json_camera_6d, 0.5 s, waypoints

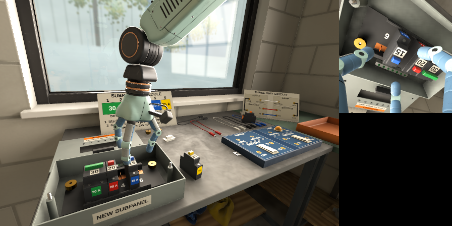R -97 97 409, -14 96 26, -88 0 -47, 75, tips 0 -45 147, 40 23 147, -39 23 147. Base. Camera 330, 5 -95 -30
{"arm": {"position": [-0.097, 0.097, 0.409], "rotation": [0.447, 0.292, -0.845, -0.884, -0.003, -0.468], "gripper": 0.075, "thumb": [0.000, -0.045, 0.147], "index": [0.040, 0.023, 0.147], "middle": [-0.039, 0.023, 0.147]}, "base": [0.000, 0.000, 0.000]}

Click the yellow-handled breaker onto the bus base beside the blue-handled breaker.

{"arm": {"position": [-0.048, 0.092, 0.427], "rotation": [0.492, 0.285, -0.823, -0.863, 0.035, -0.504], "gripper": 0.065, "thumb": [0.000, -0.042, 0.147], "index": [0.036, 0.021, 0.147], "middle": [-0.036, 0.021, 0.147]}, "base": [0.000, 0.000, 0.000]}
